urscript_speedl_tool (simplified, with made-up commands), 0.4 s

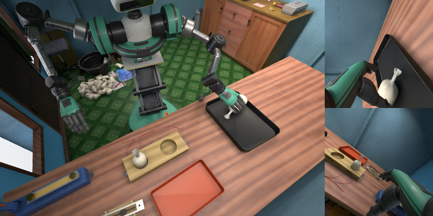R -402 583 369, 22 94 -27, 48 -35 -81, 96, tips 15 -12 123, 21 106 124, 4 106 125, -13 107 122, -28 104 102. L 352 682 525, 47 83 31, -58 3 81, 96, tips 15 12 123, 21 -105 124, 4 -106 126, -13 -107 121, -28 -104 102. Base. Camera 796, -4 80 60, 100 5 0

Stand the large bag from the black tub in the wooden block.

right: speedl(in_tool([0.000, 0.000, 0.000, 0.00, 0.00, 0.00]), a=5)
right: rq_move(0)
right: set_thumb([0.000, 0.000, 0.000])
right: set_index([0.000, 0.000, 0.000])
right: set_middle([0.000, 0.000, 0.000])
right: set_ring([0.000, 0.000, 0.000])
right: set_little([0.000, 0.000, 0.000])
left: speedl(in_tool([-0.102, -0.037, 0.083, -0.26, 0.08, -0.29]), a=5)
left: rq_move(0)
left: set_thumb([0.000, 0.000, 0.000])
left: set_index([0.000, 0.000, 0.000])
left: set_middle([0.000, 0.000, 0.000])
left: set_ring([0.000, 0.000, 0.000])
left: set_little([0.000, 0.000, 0.000])
set_base([0.000, 0.000, 0.000])
